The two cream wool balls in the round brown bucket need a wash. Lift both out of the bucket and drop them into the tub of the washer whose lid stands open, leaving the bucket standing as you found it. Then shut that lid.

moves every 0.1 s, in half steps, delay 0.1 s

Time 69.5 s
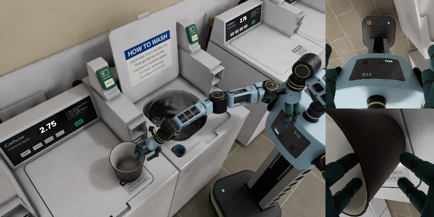C550 R494778410447583482578556527048t518468631i519532631m481532631r481468631e586736464 L623681407500600500464500593112t519566631i519434631m481434631r481566631e673664364

R492496496498500504500
R485492494498500507500
R481490493496500511500
R478490492494500515500
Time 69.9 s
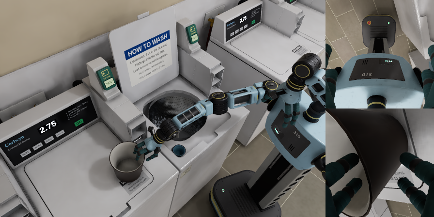C550 R493778409446582482578557527048t518468631i519532631m481532631r481468631e587736462 L623681407500600500464500593112t519566631i519434631m481434631r481566631e673664364

R477492491493500519500
R472492492492500522500
R471492490492500525500
R470490489491500526500
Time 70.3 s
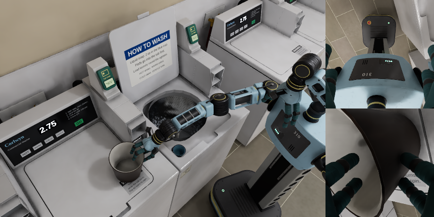C550 R489777408439577479573564525048t518468631i519532631m481532631r481468631e587736460 L623681407500600500464500593112t519566631i519434631m481434631r481566631e673664364

R471490488490500529500
R471490488489500530500
R473490489489500530500
R473492489489500530500
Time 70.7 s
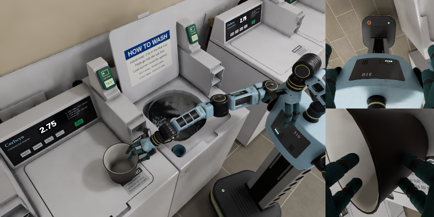C550 R482776406428565475561576521048t518468631i519532631m481533631r481468631e588738460 L623681407500600500464500593112t519566631i519434631m481434631r481566631e673664364

R477492491490500532500
R478494492490500532500
R481496493490500529500
R485498494490500529500
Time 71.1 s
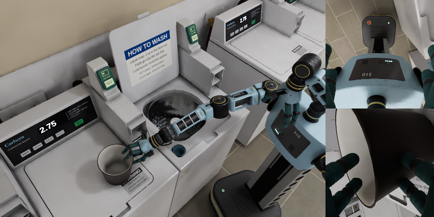C550 R478774404420553473550585517048t518468631i519532631m481533631r481468631e588739459 L623681407500600500464500593112t519566631i519434631m481434631r481566631e673664364

R489498493490500529500
R495498497491500526500
R508492501
R525484508497498505500
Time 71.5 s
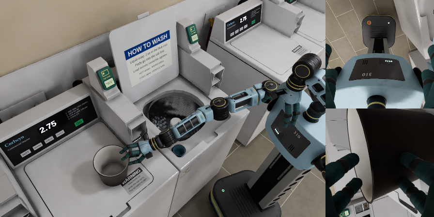C550 R475774403413539471537592513048t518468631i519532631m481533631r481468631e589742458 L623681407500600500464500593112t519566631i519434631m481434631r481566631e673664364

R540468513502500496500
R548454517504500489500
R550452516505500488500
R543456514505498488500
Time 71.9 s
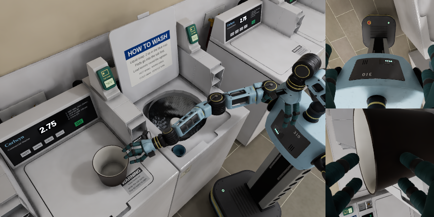C550 R479771404412538470536593512048t518468631i519532631m481533631r481468631e586743470 L622681407500600500464500593112t519566631i519434631m481434631r481566631e673664363

R531468508
R518482503502498493500
hold
R506496500
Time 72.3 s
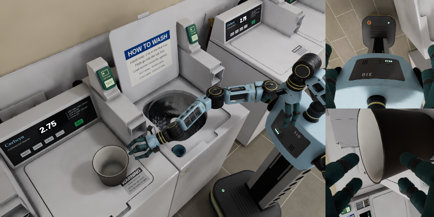C550 R484766406415543471541590514048t518468631i519532631m481533631r481468631e585741477 L623681407500600500464500593112t519566631i519434631m481434631r481566631e673664363

hold
hold
Rt500508500i500509500m500509500r500507500
Rt500511500i500510500m500510500r500506500
